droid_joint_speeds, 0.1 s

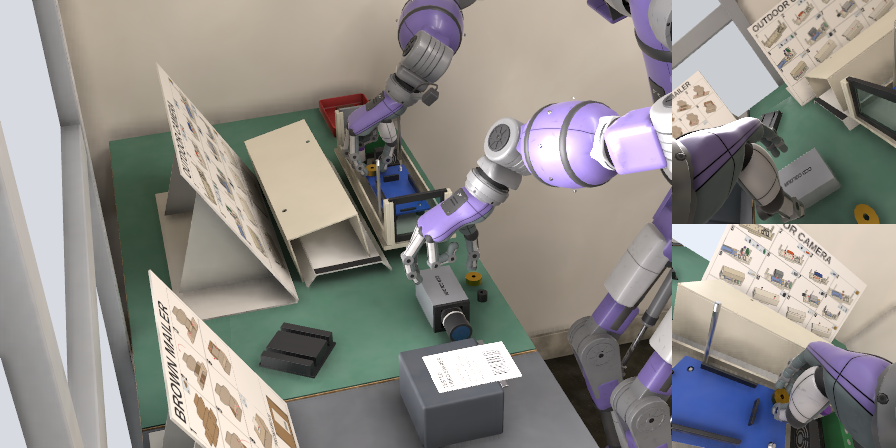R joints 92 48 -86 116 37 -81 85, 506 -155 36, -1 0 -100, 98 -22 -1, 17, tips 14 30 124, 24 61 125, 6 63 125, -10 42 56. L joints 120 57 -120 121 41 -58 84, 489 195 42, 0 0 -100, -100 1 0, 70, tips 15 -4 125, 24 -89 126, 7 -90 125, -10 -41 66. Torso joints 462. Base. Camera 900 1457 959, -17 -83 -53, -97 23 -6

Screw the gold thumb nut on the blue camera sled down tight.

[0.01, -0.31, -0.03, -0.21, 0.07, -0.62, 0.83, 0.98, -0.010, -0.046, 0.015, 0.012, 0.037, 0.014, 0.004, 0.034, 0.015, 0.000, 0.000, 0.000, -0.03, -0.01, -0.01, -0.01, -0.02, 0.01, 0.01, 0.27, 0.000, 0.000, 0.000, 0.000, 0.000, 0.000, 0.000, 0.000, 0.000, 0.000, 0.000, 0.000, 0.006, 0.000, 0.000, 0.00]
